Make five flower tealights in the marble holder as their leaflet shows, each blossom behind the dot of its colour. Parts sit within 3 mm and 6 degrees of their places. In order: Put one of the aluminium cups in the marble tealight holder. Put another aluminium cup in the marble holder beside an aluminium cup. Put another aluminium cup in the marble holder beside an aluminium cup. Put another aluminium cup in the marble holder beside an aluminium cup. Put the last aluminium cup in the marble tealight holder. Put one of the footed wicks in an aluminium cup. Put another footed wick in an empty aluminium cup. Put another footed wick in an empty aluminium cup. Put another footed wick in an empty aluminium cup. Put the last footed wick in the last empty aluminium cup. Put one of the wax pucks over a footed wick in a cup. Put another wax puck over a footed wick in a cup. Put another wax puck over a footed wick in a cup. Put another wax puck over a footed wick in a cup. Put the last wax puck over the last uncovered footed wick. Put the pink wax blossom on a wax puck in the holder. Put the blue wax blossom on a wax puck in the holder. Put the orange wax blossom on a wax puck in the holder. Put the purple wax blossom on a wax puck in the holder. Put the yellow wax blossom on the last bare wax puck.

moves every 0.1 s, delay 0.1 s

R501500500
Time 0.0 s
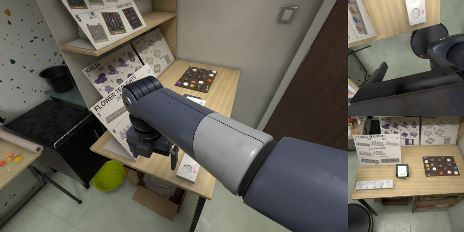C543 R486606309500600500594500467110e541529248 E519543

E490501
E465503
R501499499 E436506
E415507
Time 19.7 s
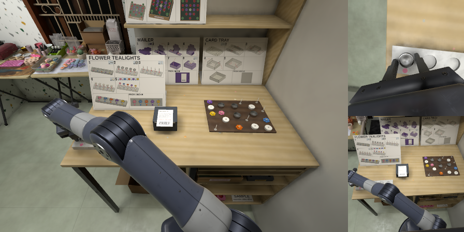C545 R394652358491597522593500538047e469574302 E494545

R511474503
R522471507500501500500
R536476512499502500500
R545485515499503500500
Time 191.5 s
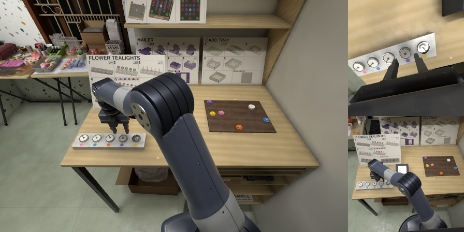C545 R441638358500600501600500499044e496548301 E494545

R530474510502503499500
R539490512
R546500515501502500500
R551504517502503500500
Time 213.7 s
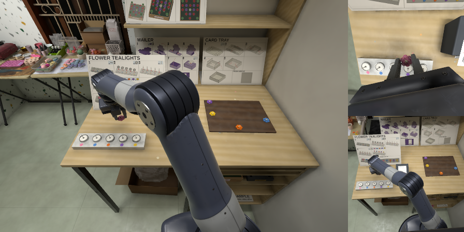C545 R436632372493597523595499531030e498547301 E494545

R450500485500493501500
R450500485500493501500
R449500485500493501500
R450501486500493501500
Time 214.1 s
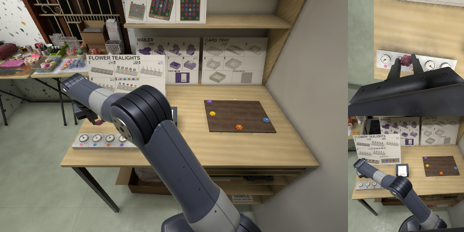C545 R413632365490597522591500541030e485556301 E494545

R454507487500494500500
R461513489500495500500
R476515493500496501500
R491514497
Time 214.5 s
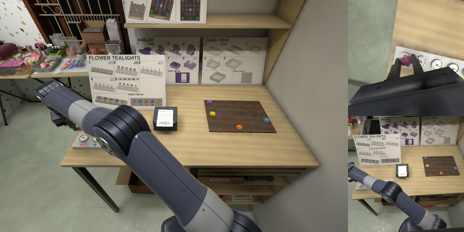C545 R394636360489597521587499549030e473569302 E494545

R498508499
hold
hold
hold
hold
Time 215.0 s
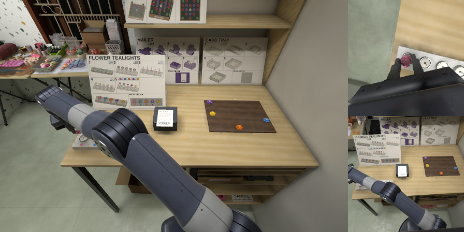C545 R393640360488597521587500550030e471572302 E494545

hold
R503499500
hold
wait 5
R501501497
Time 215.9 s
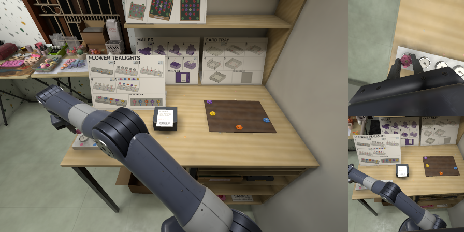C545 R393640360488597521587500550030e471572302 E494545

R502503495
R502505496
R501506497
R501509498
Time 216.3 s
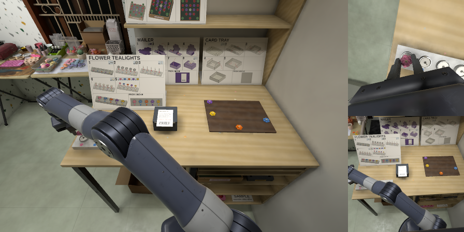C545 R393642359488597521587500550030e471571302 E494545

R501510499
R501511500
R501511500
R501510499
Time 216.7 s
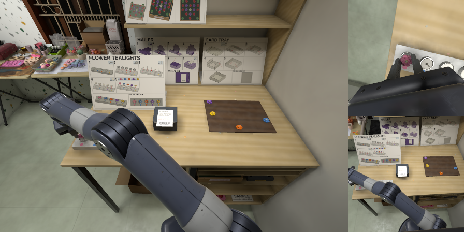C545 R393647359488597521587500550030e471572302 E494545

R502507499
R501503499
R501500500500500500512
hold
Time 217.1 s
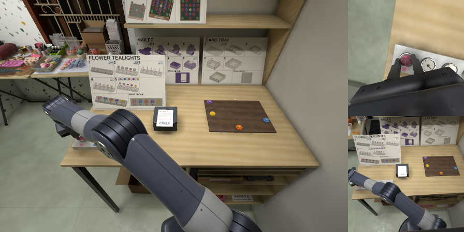C545 R393649359488597521587500550030e470572302 E494545

hold
hold
hold
hold
R501492499
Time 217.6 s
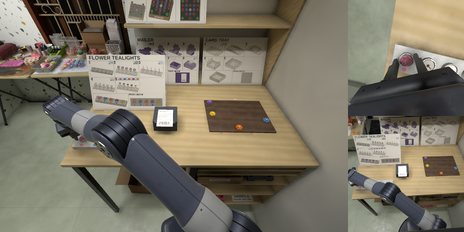C545 R394649359488597521587500550042e470573302 E494545

R503484499
R512476498500501500500
R524473498499503500500
R539481496499504500500
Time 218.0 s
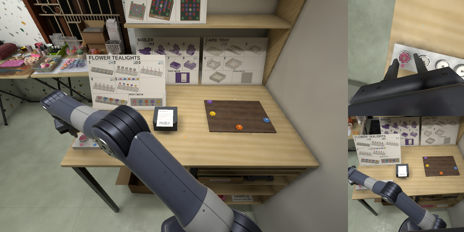C545 R397642358488597521587500548042e473569301 E494545

R550493495499504500500
R555499495498505499500
R555500494498505499500
R555501494498505500500
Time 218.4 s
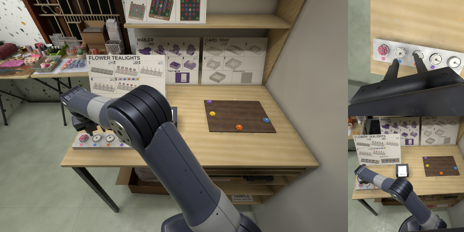C545 R418639357490598520591501542042e486553298 E494545

R556501494498505500500
R555501495498505499500
R556501496498505499500
R555501496498505499500
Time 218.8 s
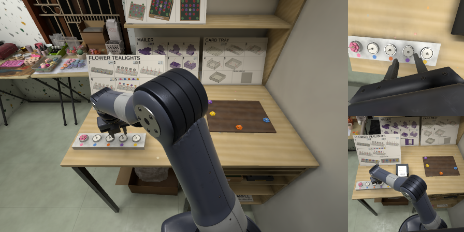C545 R442640355491598518594502535042e500543294 E494545

R556501497498505499500
R555502498498505499500
R556502499499505500500
R556501500499505500500
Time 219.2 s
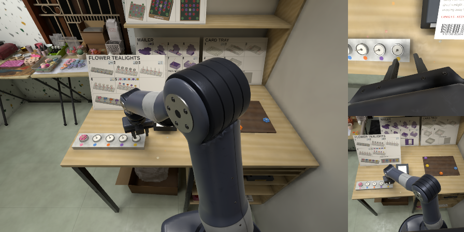C545 R466641354493599516596502528042e512536290 E494545

R556501501498505499500
R556501502498505499500
R555502502498505499500
R556502503498505499500
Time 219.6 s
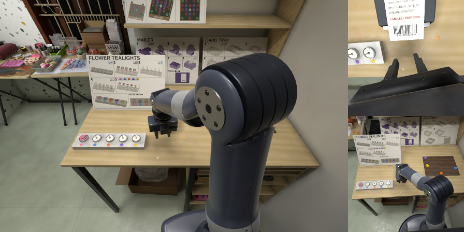C545 R490642355494599514598503521042e522533286 E494545

R556501505498505499500
R555501507498505499500
R555502507499505499500
R555502508499505499500
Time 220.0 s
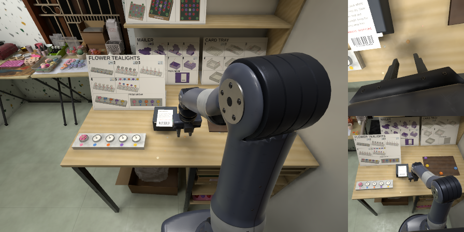C545 R515643357495599511599503513042e530532286 E494545

R554502510498505499500
R554502511498506499500
R555502512498506499500
R554501514499505499500
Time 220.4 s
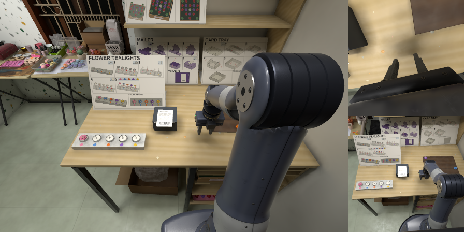C545 R538644362496600509600503505042e536533289 E494545

R553502515499505499500
R554502516498505499500
R553502517498505499500
R552502518498505499500
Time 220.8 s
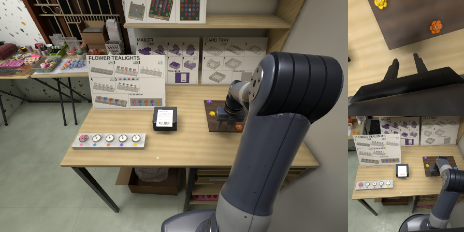C545 R561645368497600507600503497042e545536297 E494545

R552502519498505499500
R551502519499505499500
R551502520499505499500
R551501520499505499500
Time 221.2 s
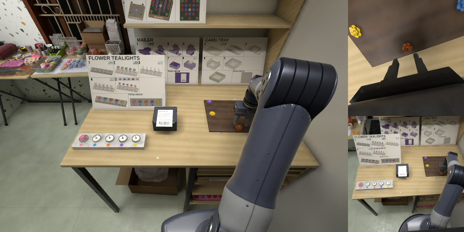C545 R584646377498600504599502490042e555543306 E494545

R551502519499505499500
R551502519498505499500
R550502519498505499500
R548502518499505499500
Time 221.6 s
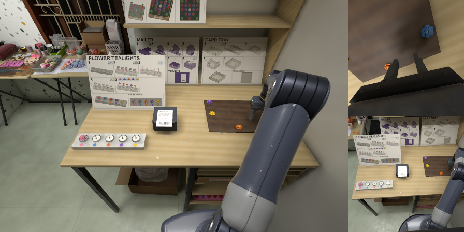C545 R606647386499600501598501482042e567554316 E494545

R543503516499504499500
R531505512500503499500
R518506507
R508503503
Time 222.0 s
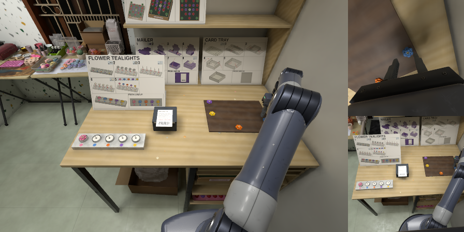C545 R622649392500600500597500477042e577569323 E494545

hold
hold
R499499499500500500500
hold
R500499499
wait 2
R498499499
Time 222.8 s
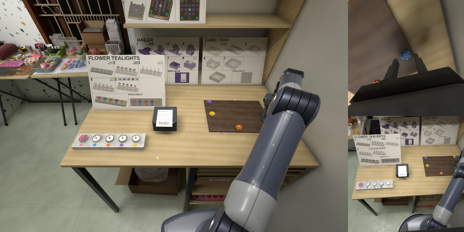C545 R624649393500600500597500477042e579571324 E494545

hold
hold
hold
R499503499
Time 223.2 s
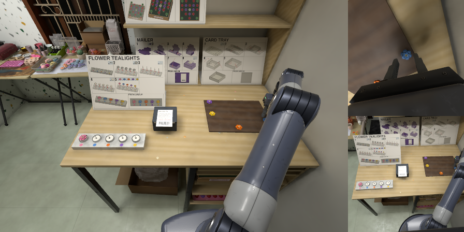C545 R623649393500600500597500477042e579571324 E494545

R499507499
R499510500
R500511499
R500510499
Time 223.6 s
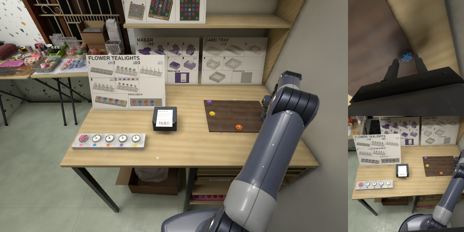C545 R623653393500600500597500477042e579572324 E494545

R500508499
hold
R499500499
R499499499500500500497
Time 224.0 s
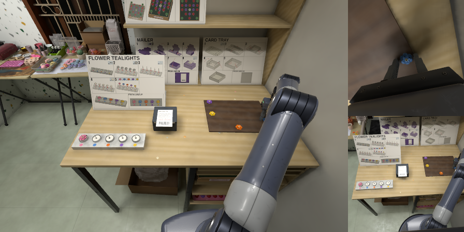C545 R623656393500600500597500477042e579573325 E494545

hold
R500499499500500500497
R500499499500500500497
R500499499500500500497
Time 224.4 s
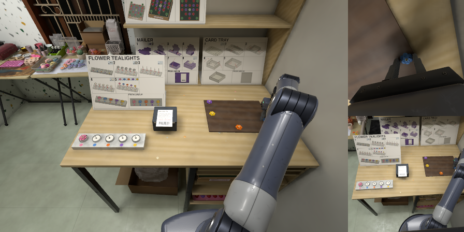C545 R623656393500600500597500477036e579573325 E494545

R500499500500500500497
R499499500500500500497
R499499499500500500497
hold
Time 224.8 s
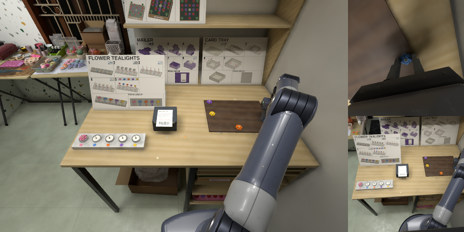C545 R623656393500600500597500477032e579574325 E494545

hold
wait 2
R499493499
R495487497
R483485492
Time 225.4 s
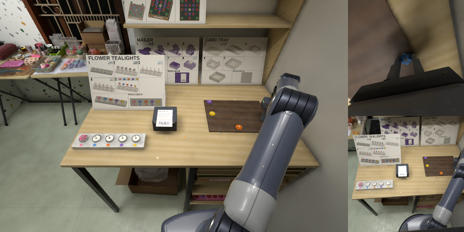C545 R623654393500600500597500477032e579573325 E494545

R469487487500501500500
R459490482500502500500
R453493479500502500500
R451495478500502500500
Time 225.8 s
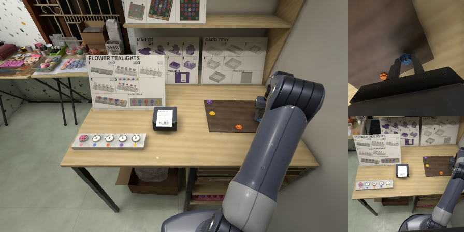C545 R609650387500600500597500475032e572561320 E494545

R451495479500502500500
R451495479500502500500
R451496479500502500500
R451496479500502501500
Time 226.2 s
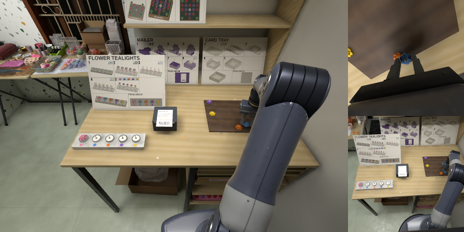C545 R587648377501600500596499472032e559548311 E494545

R451495480500502501500
R450495481500502501500
R450496482500502500500
R450496483500502500500
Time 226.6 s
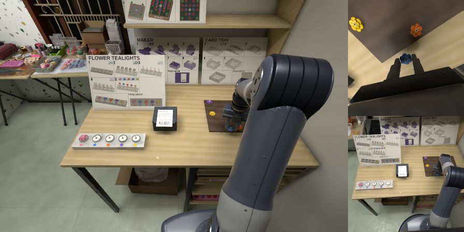C545 R565646369500600500595500469032e549540303 E494545

R449496483500502501500
R449496485500502501500
R449496486499502501500
R449496487499502501500
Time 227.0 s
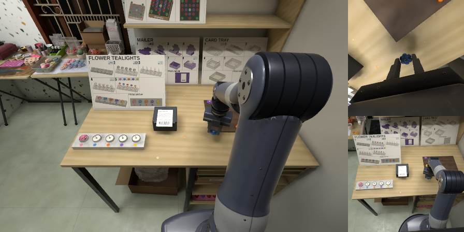C545 R543645362501600500594500466032e539535295 E494545

R448496488500502501500
R448496489500502500500
R448496491500502500500
R447496492500502501500
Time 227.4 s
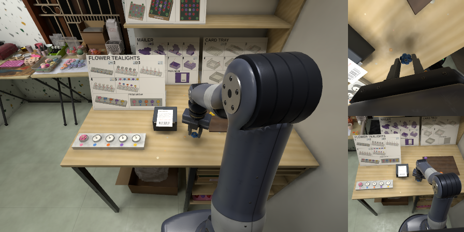C545 R520643357501600500593499463032e532533291 E494545

R447496494500502501500
R447496495500502501500
R448496496500502501500
R448496498500502501500
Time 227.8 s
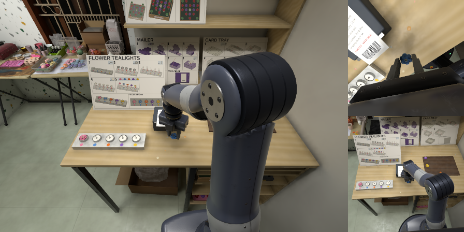C545 R497642354501600500592499460032e524534290 E494545

R447496499500502501500
R448496500500502501500
R447496502500502501500
R448496503
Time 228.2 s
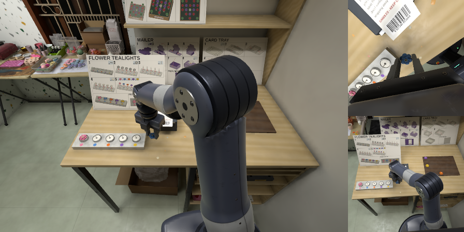C545 R474640353501600500590499457032e515537293 E494545

R447496504500502501500
R448496504
R448496504500502501500
R448496505500502500500
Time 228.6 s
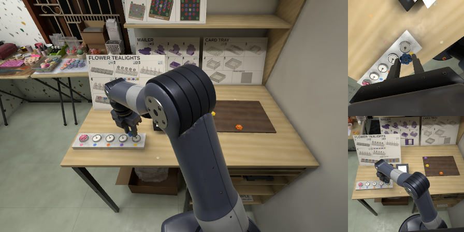C545 R450638355500600500589500455032e503543297 E494545

R449496505500502500500
R449496505500502501500
R449497504500502501500
R452499504501502501500
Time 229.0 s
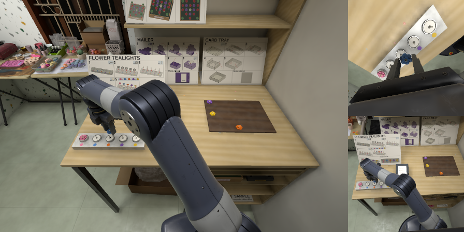C545 R427637357501600499588499452032e489553303 E494545

R456502504501502501500
R470506503
R485509501
R495505500
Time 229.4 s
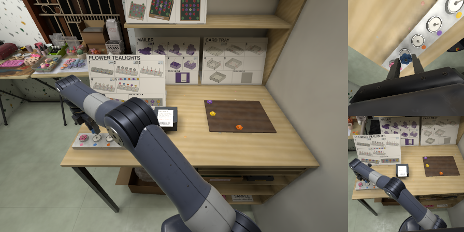C545 R411639358501600500586499450032e478568306 E494545

hold
hold
hold
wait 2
R502498500
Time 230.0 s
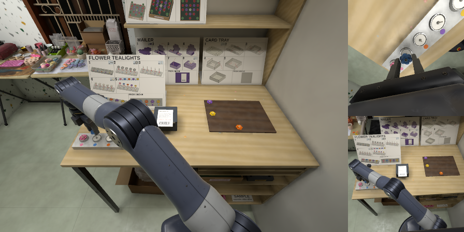C545 R410640358500600500587500450032e476569307 E494545

hold
R502499499
hold
hold
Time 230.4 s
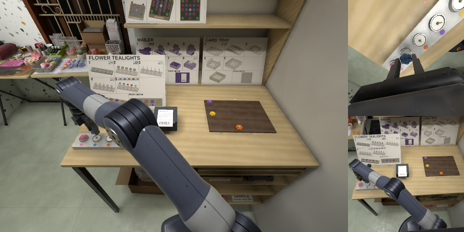C545 R410640358500600500586500450032e477569307 E494545

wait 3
R500501498500501500500
R498504497
R498506497500501500500
R500506498
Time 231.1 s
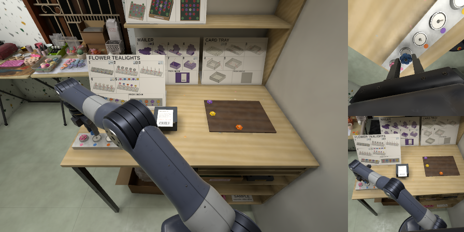C545 R409641358500600500586500449032e476569307 E494545

R501509499
R501511499
R501512499
R501511499
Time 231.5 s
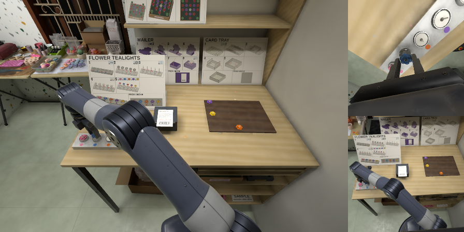C545 R409646357500600500586500449032e475570307 E494545

R501509500
R501506500
R501503499
R501501499500500500510
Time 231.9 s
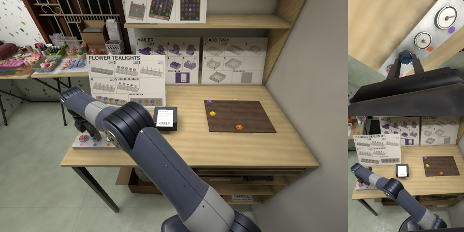C545 R409650358500600500586500449032e475571307 E494545

hold
hold
hold
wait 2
R501492499
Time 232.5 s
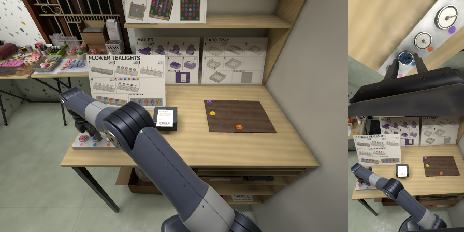C545 R409650357500600500586500449042e475572307 E494545

R503484499
R511476498
R521474496
R535481493500501500500
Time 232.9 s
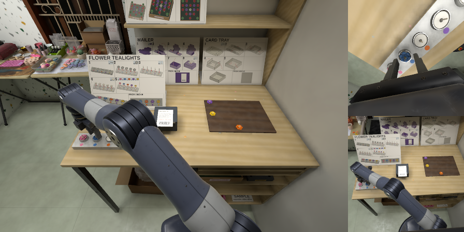C545 R411644357500600500586500449042e477568306 E494545

R546492490500502500500
R551498490
R553500490500501500500
R553501490500502500500
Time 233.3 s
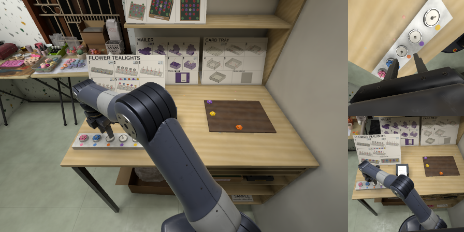C545 R429640354500600500585500447042e489553301 E494545

R553501490
R553501491500501499500
R553502492500501499500
R554502494499502500500
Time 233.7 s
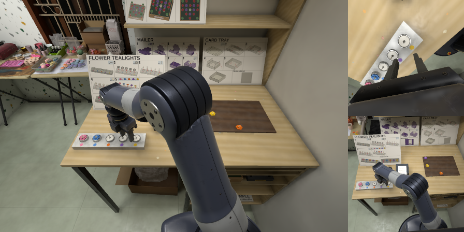C545 R452641350500600500584500445042e503542295 E494545

R553501496
R553501497500501499500
R553502498500501499500
R553502500500502500500
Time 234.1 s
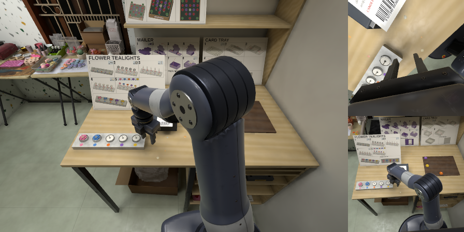C545 R475642348500600500583500443042e515536291 E494545

R554502502
R554502504500501499500
R553502506500502499500
R552502508
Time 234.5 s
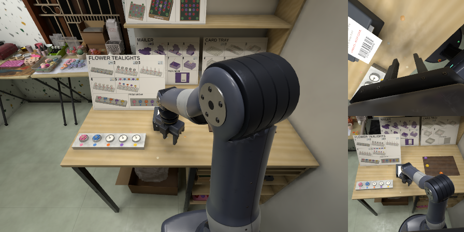C545 R499643350499600500581501442042e525533288 E494545

R553502510500501499500
R552502512500501499500
R552502513500502499500
R552502516
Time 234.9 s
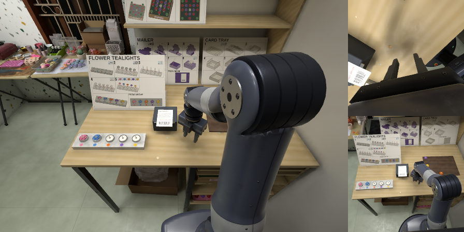C545 R521644354499600500580500440042e532533289 E494545

R550502517500501499500
R549502520500501499500
R549502521500502500500
R549502522
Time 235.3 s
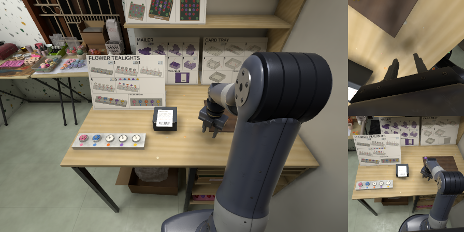C545 R543645361500600500579500438042e539535295 E494545

R548502522501501499500
R548502521500502499500
R548502521
R545503520
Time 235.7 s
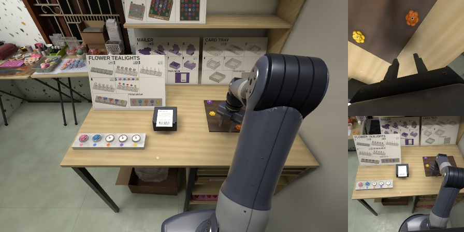C545 R564646371499600499577500436042e548540304 E494545

R540504518501501499500
R530505513
R517506507
R507504503
